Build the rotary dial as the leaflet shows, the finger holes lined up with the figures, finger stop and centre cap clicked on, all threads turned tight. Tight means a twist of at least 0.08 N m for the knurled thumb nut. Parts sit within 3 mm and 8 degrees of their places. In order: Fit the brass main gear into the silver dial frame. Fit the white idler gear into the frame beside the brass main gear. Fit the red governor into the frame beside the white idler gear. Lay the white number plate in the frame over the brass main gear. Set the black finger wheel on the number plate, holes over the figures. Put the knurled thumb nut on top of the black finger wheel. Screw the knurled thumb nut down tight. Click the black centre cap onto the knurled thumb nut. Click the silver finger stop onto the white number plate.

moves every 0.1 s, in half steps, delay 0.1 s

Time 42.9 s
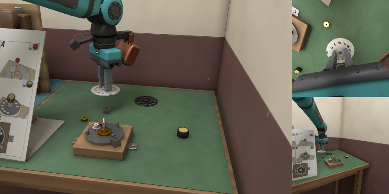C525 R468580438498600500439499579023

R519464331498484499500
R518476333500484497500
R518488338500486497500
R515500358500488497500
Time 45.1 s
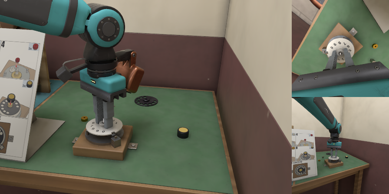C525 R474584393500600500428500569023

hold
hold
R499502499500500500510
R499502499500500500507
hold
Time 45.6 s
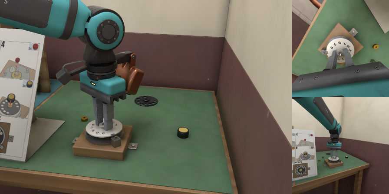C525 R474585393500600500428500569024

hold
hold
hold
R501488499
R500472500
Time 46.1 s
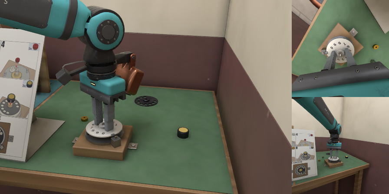C525 R474585393500600500428500569030

R501456504500498500500
R505448514500494500500
R516454540500482500500
R529468572500468500504
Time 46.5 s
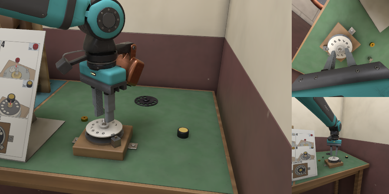C525 R474578394500600500427500568030

R544488608499454501500
R555504633498442501504
R562522650501434502500
R564534655503432501500
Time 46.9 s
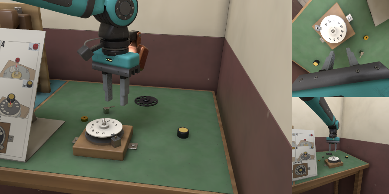C525 R481576410500600499412500548038

R562542656503432501500
R562546656502432499500
R558544648502434499500
R554542637502440500500
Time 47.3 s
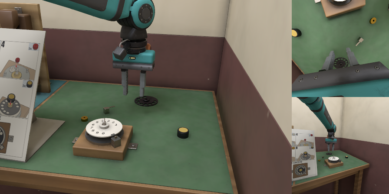C525 R491582435500600499401500512038

R545538615502448500500
R537534592502460500500
R525530562502472500500
R513526536502484500500
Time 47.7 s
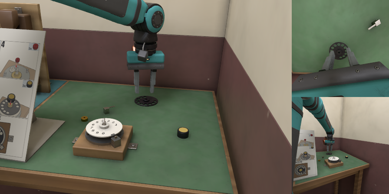C525 R499588454500600500401500484038

R505518517
hold
R500504500
hold
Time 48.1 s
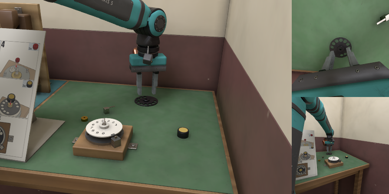C525 R500591457499600500402499479038

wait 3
R496498497
hold
hold
R498506498
R498514498
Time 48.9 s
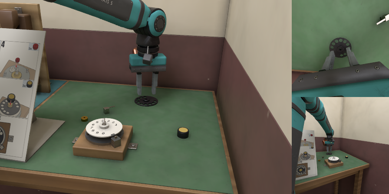C525 R500591457500600500402500479038

R498524500
R496530499500498498500
R496528499
R496522497
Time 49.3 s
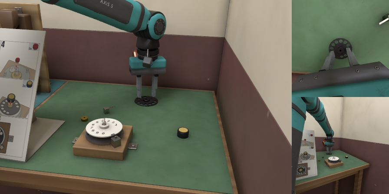C525 R500594457500600500402500479038

R498512498500500500500
hold
hold
R498500498500500500477
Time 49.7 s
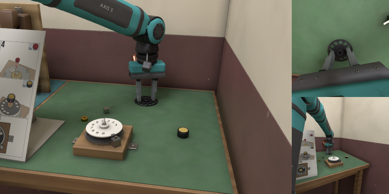C525 R499597457500600500402500479038

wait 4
R498500500500500500492
hold
hold
hold
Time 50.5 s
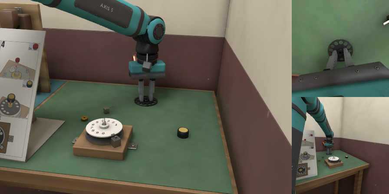C525 R499597457500600500402500479021

R500486498
R499470496500502500500
R494454489500506500500
R489446475500514500500
R476446446500532500500
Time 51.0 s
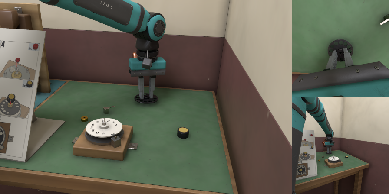C525 R499593457500600500402500480021

R465448416498550500500
R450448384498568500500
R441446364496582500500
R438444351496590500500
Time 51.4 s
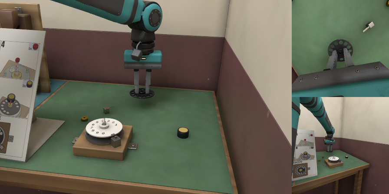C525 R495585446500600500400500502021

R436448345496592501500
R436456343498592501500
R435468345500590500500
R440480355500584500500
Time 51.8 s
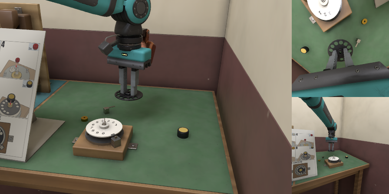C525 R485576422499600499413500550021

R446492368500576497500
R456500387500564497500
R464508409500550497500
R476514437500534500500
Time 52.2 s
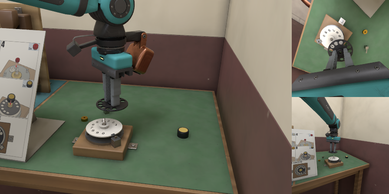C525 R477574401499600500442500582021

R486518461500522500500
R493516480
hold
hold
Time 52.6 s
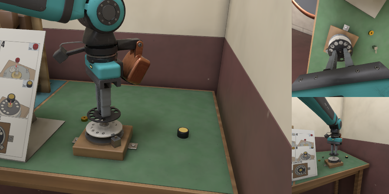C525 R474576393500600500456500590021

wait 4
R500502500
hold
hold
R500508500
R500514500
R500520500
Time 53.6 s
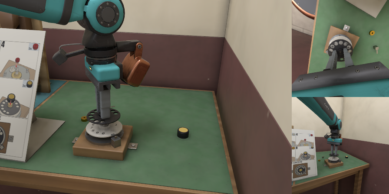C525 R474577392500600500457500590021

R500522500
R500522500
R500520500
R500516500
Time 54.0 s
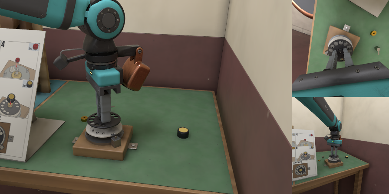C525 R474580393500600500457500590021

R498514499
hold
hold
hold
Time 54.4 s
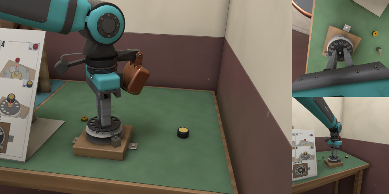C525 R474582393500600500457500590021

R501502498
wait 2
R500502500500500500510
R498502499500500500507
hold
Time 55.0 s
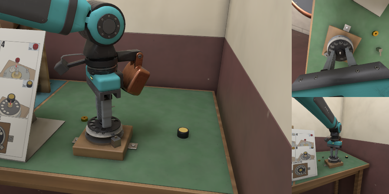C525 R474582393500600500457500590031

hold
hold
hold
hold
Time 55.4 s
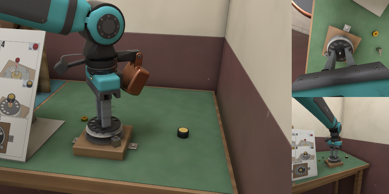C525 R474582393500600500457500590028

hold
hold
hold
R501488498
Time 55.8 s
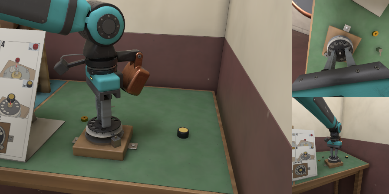C525 R474582393500600500457500590028

R500476500500498500500
R497466507502486496500
R492466516503472495500
R482470531506448492500
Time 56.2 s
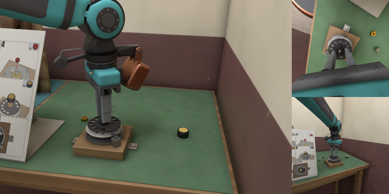C525 R474579393501600501454500589028

R475476546509428489503
R468482560513408487500
R462488570517398485505
R460498574521392488500
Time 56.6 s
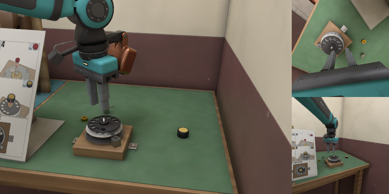C525 R470575401505600506423500564033

R456510576523390491500
R454528573524390494500
R451544569525392498500
R453556561523398502500
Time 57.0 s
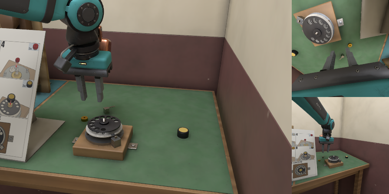C525 R463577413502598520400500509033

R457560553522408504500
R465558542517424506500
R471550534515438506500
R479540522509458505500
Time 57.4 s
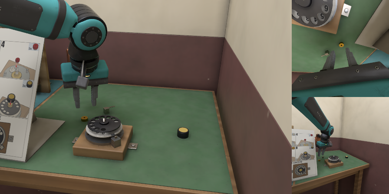C525 R456585421488595528408500461033

R487530514505474503500
R493520505
R497510501502494501500
hold
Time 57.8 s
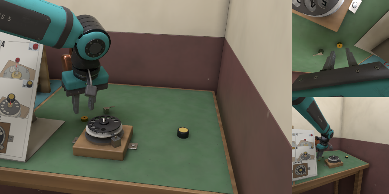C525 R454590423482594529415500447033

hold
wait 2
R500508500
R500516500
R498526499
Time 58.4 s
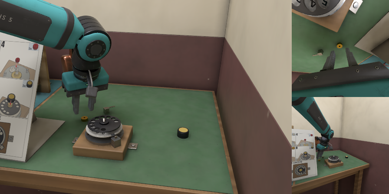C525 R454590423482594529415500447033

R498532499
R498532499
R500526500
hold
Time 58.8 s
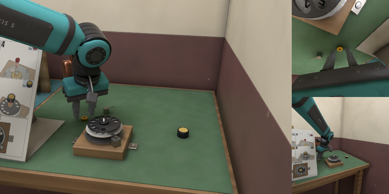C525 R454595424482594529415500447033

hold
hold
R499500497500500500481
hold
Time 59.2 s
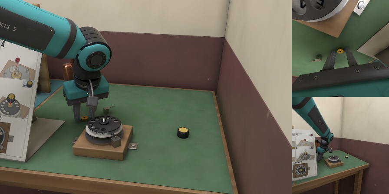C525 R454596424482594529415500447033

hold
hold
R498502499
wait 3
R500486500
R501472498
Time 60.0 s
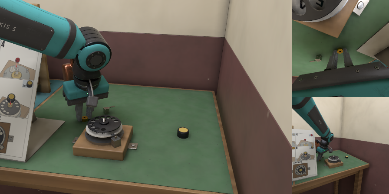C525 R454596424482594529415500447019

R506452490500492500500
R513438480502482501500
R528424461502462501500
R539414442503442502500
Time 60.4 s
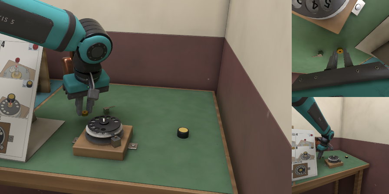C525 R455590422481594528417500444019

R549416425503430502500
R553428413500422503500
R555452403499422501500
R555476397497424500500
